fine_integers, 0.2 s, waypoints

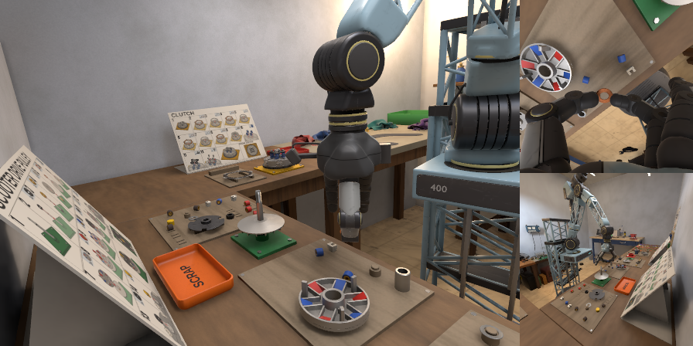R 513 -89 71, 0 0 -100, -83 -55 0, 17, tips 0 -24 158, 30 109 169, 0 16 160, -30 108 169. Base. Camera 950 187 321, -64 -73 -26, -73 67 -9
51350,-8874,7088,-27649,14883,-7,1693,0,-2421,15799,3034,10870,16890,0,1602,15999,-3034,10779,16931,0,0,0

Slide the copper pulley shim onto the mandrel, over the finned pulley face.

53187,-18704,12088,-27707,14896,66,330,0,-2129,15644,3034,10904,16911,0,1173,15826,-3034,10873,16889,-27,0,8
